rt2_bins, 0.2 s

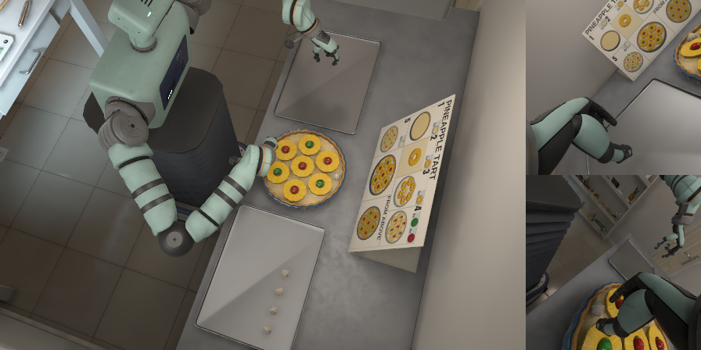R 421 -84 59, 0 0 -100, 4 100 0, 19, tips 12 17 105, 13 60 105, 5 37 60. L 504 243 135, -1 0 -100, -100 0 1, 24, tips 13 -14 105, 13 -65 106, 5 -37 62. Base. Camera 694 -605 1293, -20 34 -92, 94 32 -9

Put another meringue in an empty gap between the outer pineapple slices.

0 140 101 137 128 128 107 194 128 128 128 128 128 128 128 128 129 128 128 128 128 128 128 180 128 128 128 128 128 128 128 128 128 128 128 128
